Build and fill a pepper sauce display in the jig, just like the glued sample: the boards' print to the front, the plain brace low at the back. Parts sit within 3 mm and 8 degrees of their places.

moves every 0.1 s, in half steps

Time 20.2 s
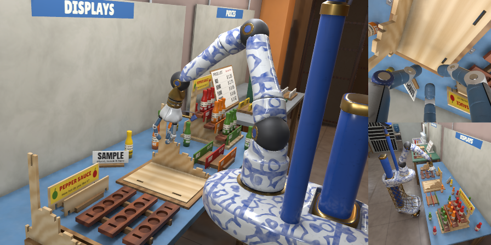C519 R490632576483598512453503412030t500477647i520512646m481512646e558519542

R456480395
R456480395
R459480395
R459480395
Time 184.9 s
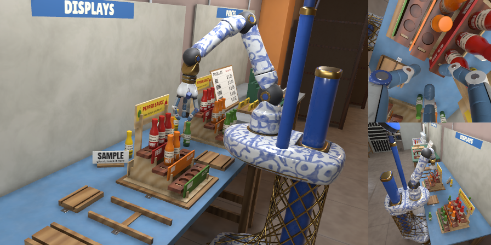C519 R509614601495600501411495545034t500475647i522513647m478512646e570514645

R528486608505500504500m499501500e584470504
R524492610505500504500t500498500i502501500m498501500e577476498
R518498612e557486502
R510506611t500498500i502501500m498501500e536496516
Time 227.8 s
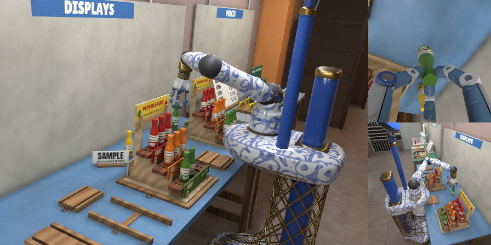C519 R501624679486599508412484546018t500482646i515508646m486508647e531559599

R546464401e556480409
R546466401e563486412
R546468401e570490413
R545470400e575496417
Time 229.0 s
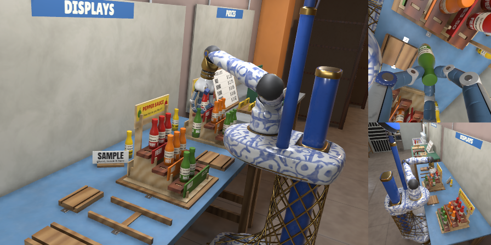C519 R526611617488599508412485546018t500482646i515508646m486508647e581565551

R505500475
hold
hold
hold
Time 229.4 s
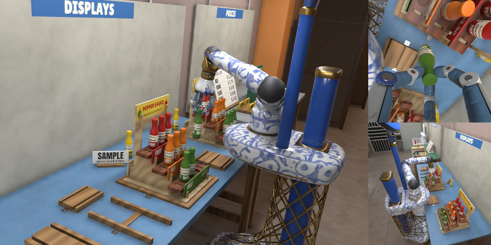C519 R526611616488599506412487545018t500482646i515508646m486508647e583567550

hold
hold
R502498501
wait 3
Re490520497
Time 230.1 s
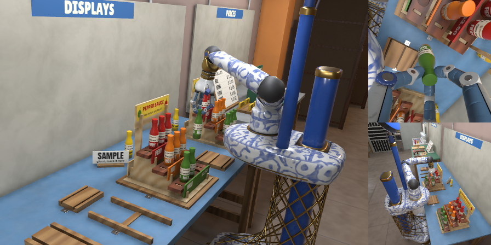C519 R526611616488599506412487545018t500482646i515508646m486508647e583567550

Re478540495
Re473550496
hold
hold
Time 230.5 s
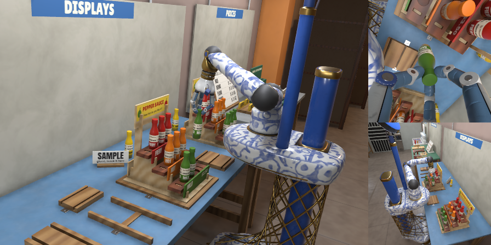C519 R526611616488599506412487545018t500482646i515508646m486508647e578575550

hold
B499501500
B495505500
B489510500
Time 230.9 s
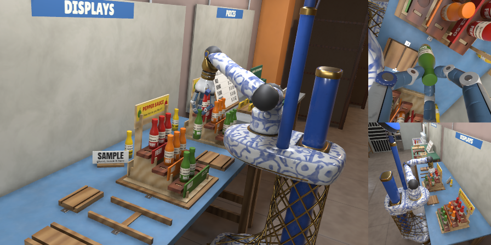C519 R526611615488599506412487545018t500482646i515508646m486508647e579575549

B484515500
B480520500
B477524499
B474526499
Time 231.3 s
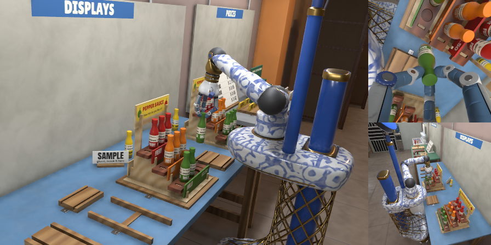C519 R530611603488599506412487545018t500482646i515508646m486508647e582574538

B472527500
Rm515490491 B472528500
B473527499
B475525499
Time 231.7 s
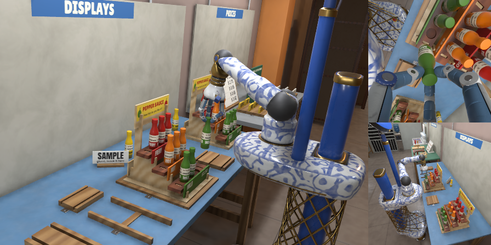C519 R535611588488599506412487546018t500482646i515508646m486508647e587574523

B477522500
B481519500
B486514500
B491509500
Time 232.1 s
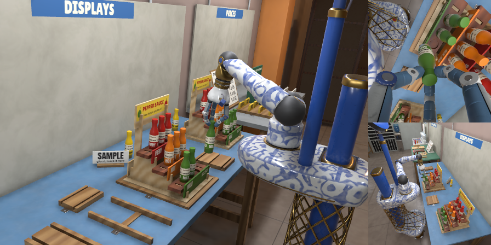C519 R538611578488599506412487546018t500482646i515508646m486508647e590575512

hold
hold
hold
hold
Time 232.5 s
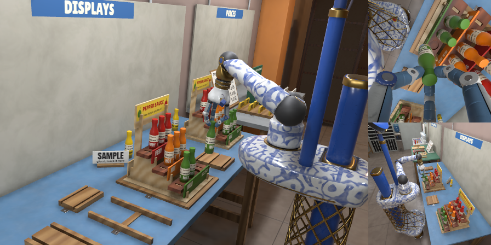C519 R538611578488599506412487546018t500482646i515508646m486508647e590575511

hold
hold
R499496502
R495484506e501472506
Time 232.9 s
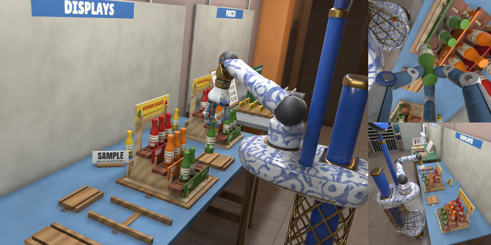C519 R538610578488599506412487546018t500482646i515508646m486508647e590574511

R487474513e503444513
R474478523e495428522
R460494530e485426531
R455526528e485436531
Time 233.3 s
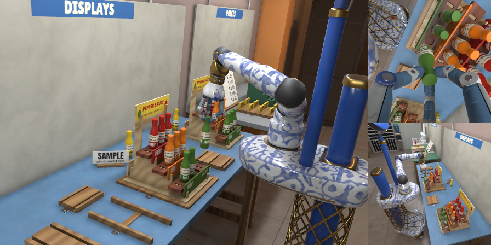C519 R531608583489599506412488546018t500482646i515508646m486508647e589561515

R459556519500502500500e486456524
R472578503e496472515
R485584493500500500500e499486507
R495572491
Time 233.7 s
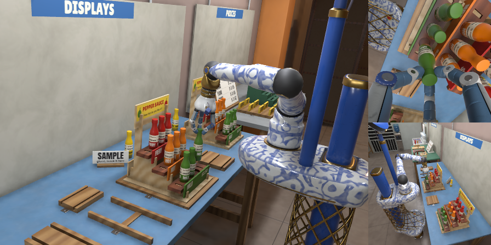C519 R526624583490599505412489546018t500482646i515508646m486508647e586554519

R498552493
R500528497
R501508498
hold
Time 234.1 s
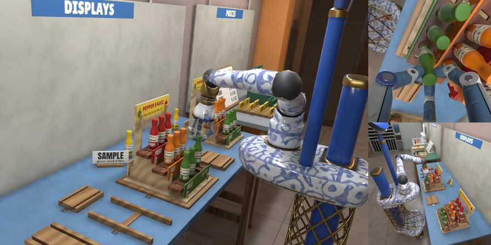C519 R526629583490599506412488546018t500482646i515508646m486508647e586556519

hold
Rt500514493m514490492
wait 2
R500500500
hold
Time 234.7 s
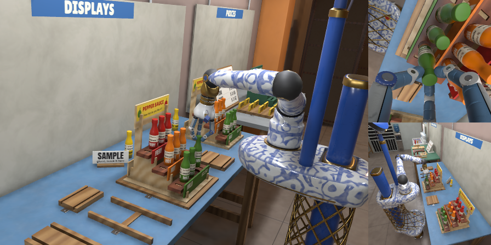C519 R526629582490599506412488546018t500482646i515508646m486508647e586556519

hold
hold
R500508500
R500520500
R502524501
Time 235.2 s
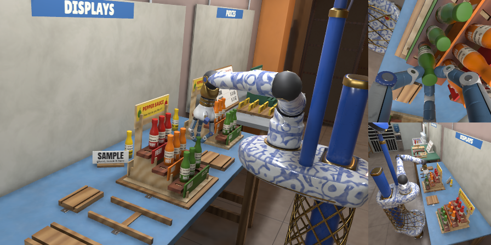C519 R526631582490599506412488546018t500482646i515508646m486508647e586557518

R502522501e497496503
R500518500e499486507
R500516500e499484507
R502516501e497492503
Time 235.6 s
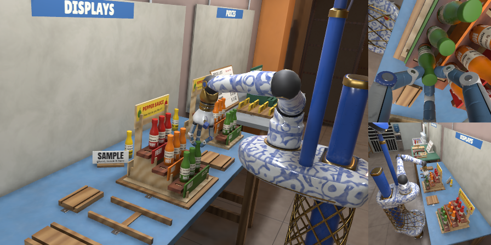C519 R526636582490599505412488546018t500482646i515508646m486508647e585555519

R502518501
hold
R500502500
hold
R500500500
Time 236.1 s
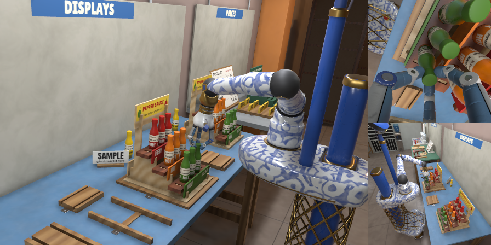C519 R526638582490599506412488546018t500482646i515508646m486508647e584555519

R500502500t500511495i489492494m511492494
Rt500504498i496497498m504497498
Rt500499500i501500500m499500500
Rt500499500i501501500m499501500
Rt500498500i501501500m498501500
Rt500498500i502501500m498501500
Rt500495500i505503500m494503500
Rt500495500m495503500
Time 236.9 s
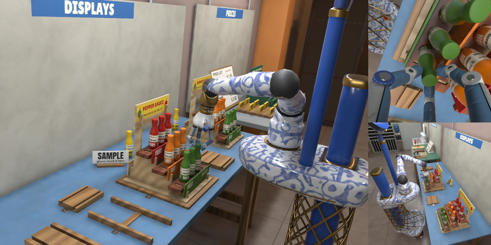C519 R526639582490599506412488546026t500478647i518510647m482510647e584556519

Rt500498500
Rm499501500
hold
hold
R500480500
